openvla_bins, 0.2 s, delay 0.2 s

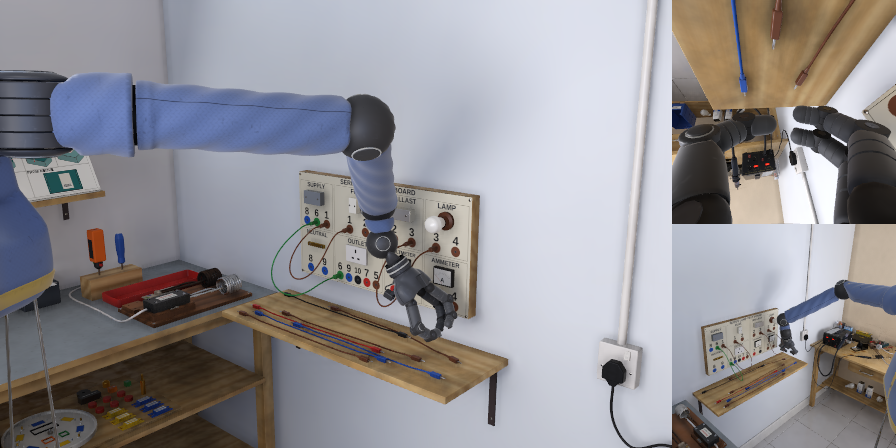R 259 263 1698, 56 83 3, 56 -41 72, 17, tips 0 -20 158, 15 19 160, -15 19 160. Base. Camera 1577, -1 -97 -24

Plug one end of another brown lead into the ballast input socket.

128 129 129 127 132 128 30 128 128 128 128 128 128 128 128 128 128 128 128
